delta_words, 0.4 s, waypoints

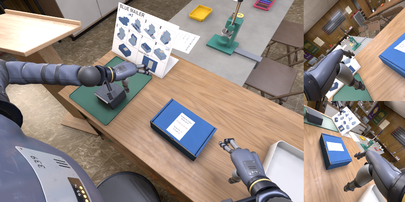R 228 594 125, -2 97 23, -6 -24 97, 96, tips 15 -12 123, 24 106 124, 6 107 125, -10 41 65, -22 39 59. L -86 575 459, 28 93 23, -76 36 -54, 96, tips 15 12 123, 24 -106 124, 6 -106 125, -10 -40 66, -21 -39 60. Base. Camera 794, -4 85 53, 100 4 0

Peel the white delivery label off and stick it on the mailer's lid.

R right 39 up 17 near 40 tipnear 1 cw 5t500500500i500500500m500500501r500500501l501499501 L down 1 tipaway 0t500500501i500500501m500500500r500500500l500500500 B500500500
